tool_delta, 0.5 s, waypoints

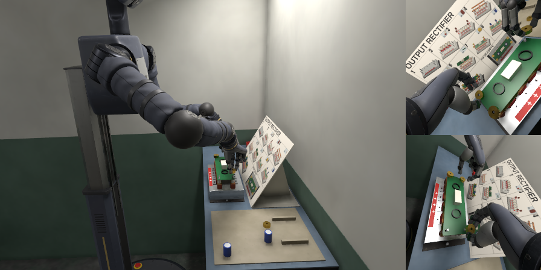R 102 490 1001, 0 100 0, 49 0 87, 17, tips 15 30 124, 24 61 125, 6 62 125, -10 43 56, -22 42 51. L 101 498 1222, 1 100 0, -94 1 33, 29, tips 14 -25 124, 24 -69 125, 6 -69 125, -10 -40 66, -22 -39 60. Base. Camera 1475, -1 32 95, 100 4 0

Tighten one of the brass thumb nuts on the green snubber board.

R501502500500500500485t502515495i498493498m500493497r500499500l501499501 L500500500500500500499t500500500m500501500r500500500l500500500 B500500500
